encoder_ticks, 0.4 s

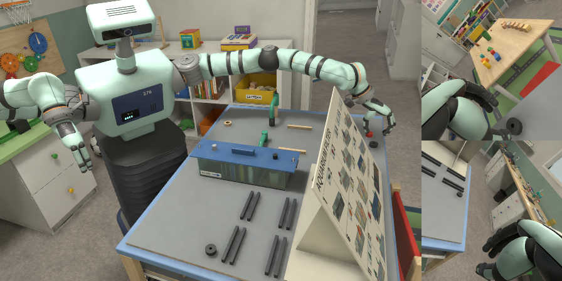R joints 149 103 -104 139 111 -88 92, 461 -249 961, 0 0 -100, 100 0 0, 17, tips 12 24 105, 20 54 105, 5 55 106. L joints 97 75 -83 46 99 -64 56, 706 575 831, 0 0 -100, -78 -63 0, 36, tips 13 -15 104, 20 -64 105, 5 -64 105. Torso joints 96. Base. Camera 1160 -258 1364, -75 40 -52, 52 84 -11
3742,3222,868,3627,3317,1049,3100,17,12,24,105,20,54,105,5,55,106,3152,2903,1100,2570,3173,1325,2690,36,13,-15,104,20,-64,105,5,-64,105,96,0,0,2048

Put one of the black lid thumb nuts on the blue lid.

3742,3223,868,3628,3317,1049,3100,17,13,25,105,20,54,105,5,54,106,3094,2880,1100,2560,3146,1389,2697,36,13,-16,104,20,-64,105,5,-64,105,96,0,0,2048
